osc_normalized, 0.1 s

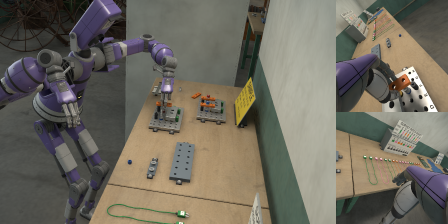R 375 -406 318, 0 0 -100, 92 -38 0, 96, tips 15 -12 123, 21 106 124, 4 106 125, -13 107 122. L 427 243 123, 0 0 -100, -47 88 0, 21, tips 14 -30 124, 24 -65 125, 6 -65 125, -10 -43 56. Base. Camera 1177 -1189 954, -39 78 -48, 87 48 7

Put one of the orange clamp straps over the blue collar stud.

[0.000, 0.000, 0.000, 0.000, 0.000, 0.000, -1.00, 0.000, 0.000, 0.000, 0.000, 0.000, 0.000, 0.000, 0.000, 0.000, 0.000, 0.000, 0.000, -0.003, -0.027, -0.039, 0.001, 0.003, -0.043, 0.88, 0.000, 0.000, 0.000, 0.000, 0.000, 0.000, 0.000, 0.000, 0.000, 0.000, 0.000, 0.000, 0.000, 0.000, 0.000]
